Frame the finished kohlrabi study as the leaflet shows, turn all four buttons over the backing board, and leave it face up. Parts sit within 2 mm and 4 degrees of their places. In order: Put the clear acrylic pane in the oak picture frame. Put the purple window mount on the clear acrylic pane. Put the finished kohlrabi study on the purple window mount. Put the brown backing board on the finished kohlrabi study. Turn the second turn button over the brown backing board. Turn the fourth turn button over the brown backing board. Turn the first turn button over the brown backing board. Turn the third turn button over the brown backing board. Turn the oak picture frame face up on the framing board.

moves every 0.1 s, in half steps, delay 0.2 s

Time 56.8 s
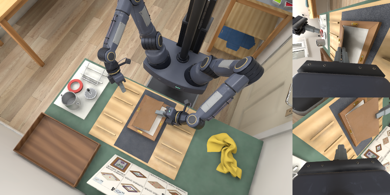C568 R467755360528586457546448428000e481676452 L512758330427558538551582473002e606685352

L502498501
hold
hold
L504508500499500497500
L509522496496502491500
L512534496491502483500
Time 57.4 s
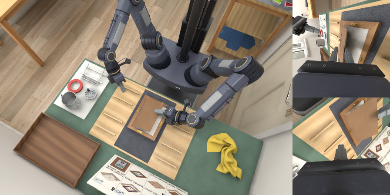C568 R467755360528586457546448428000e481676452 L512758330428558537551581473022e606685352

L512536496489502479500
L511534497487500476500
L509530496486500473500
L505526499488500477500
L505522499491500480500
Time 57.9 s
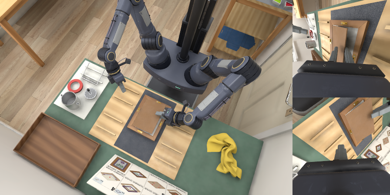C568 R467755360528586457546449428000e481676452 L515767328440573532564568465022e601685353

L505512499492500486500
L508504498
L508500498
L511498497
L512498496
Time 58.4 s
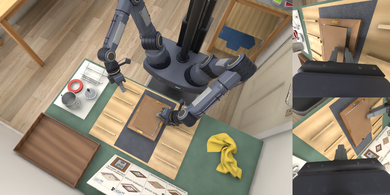C568 R467755360528586457546448428000e481676452 L516772328450582527572557461022e599684354

L515498495
L513494494
L513490494
L509490496
hold
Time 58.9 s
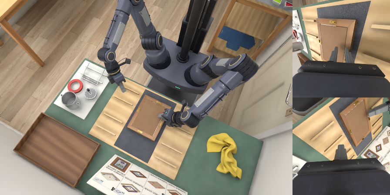C568 R467755360528586457546448428000e481676452 L519771326450582527572557461022e601684355

L502498501
hold
hold
R514500492500492500500 L501486498
R527502481502484501500 L500474496498500499478
R541508471502476504500 L500464488498500496500
